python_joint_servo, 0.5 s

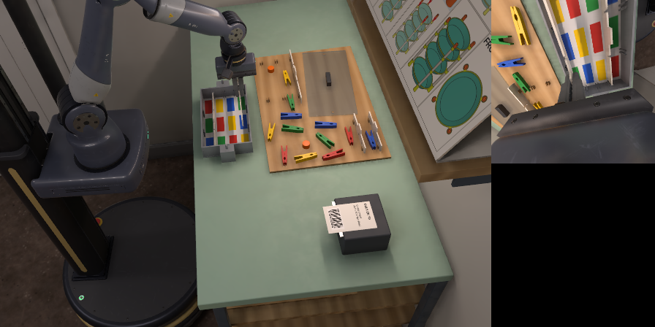R joints -21 33 92 -1 54 -71, 466 153 927, 1 -2 -100, -100 -6 -1, 2. Torso joints 494. Base. Camera 542 -936 1922, -5 63 -77, 100 -2 -8
arm.servo_j([-0.371, 0.581, 1.606, -0.025, 0.948, -1.243])
arm.gripper.move(0.002)
torso.move(0.494)
base.move(0.000, 0.000, 0.000)

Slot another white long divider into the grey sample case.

arm.servo_j([-0.303, 0.460, 1.809, -0.046, 0.877, -1.295])
arm.gripper.move(0.000)
